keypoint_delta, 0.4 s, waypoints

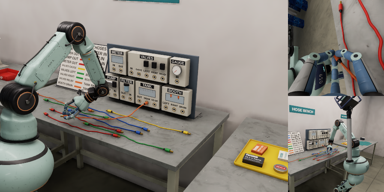R -416 689 1559, -79 61 -2, 61 79 1, 9, tips 0 -11 147, 7 2 143, -18 6 147. Base. Camera 748, 0 35 94, 100 -1 0

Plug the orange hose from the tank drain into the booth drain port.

R514480508544549471538528482t500501500i483499490m516496493 B500500500
